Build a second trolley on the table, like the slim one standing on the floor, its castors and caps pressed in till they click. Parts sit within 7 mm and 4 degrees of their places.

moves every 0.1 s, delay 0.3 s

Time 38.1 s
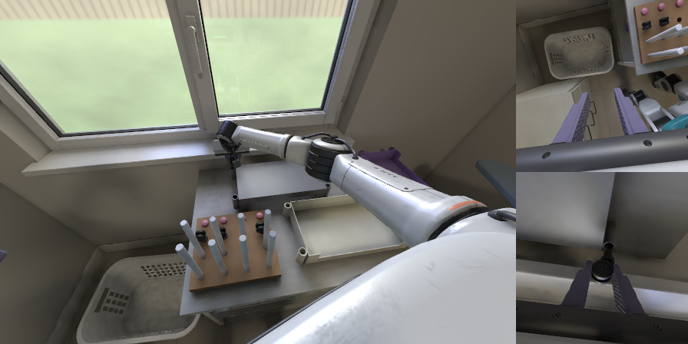C544 R473626401492583555401500485034e539560320 L404563269499600508600500509044e372521200 E475544

R500512500
R500513500
R500514500
R500514500
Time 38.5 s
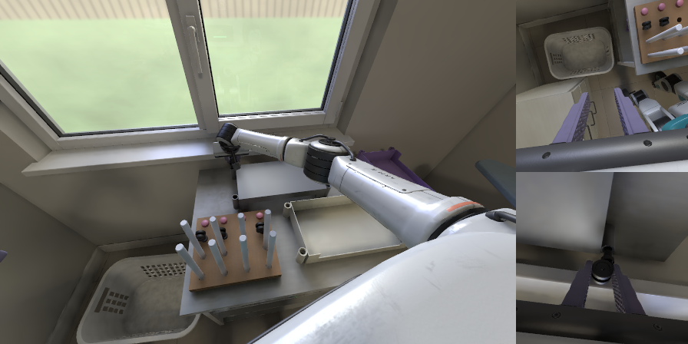C544 R473629401492583555401500485034e538562319 L404563269499600508600500509044e372521200 E475544

R500513500
R500519499
R501524499
R501524499
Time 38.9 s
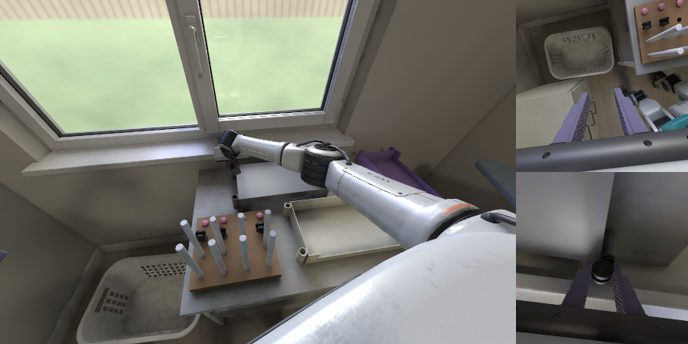C544 R473634402492583556401500485034e536564318 L404563269499600509600500509044e372521201 E475544

R501524499
hold
hold
R501513499
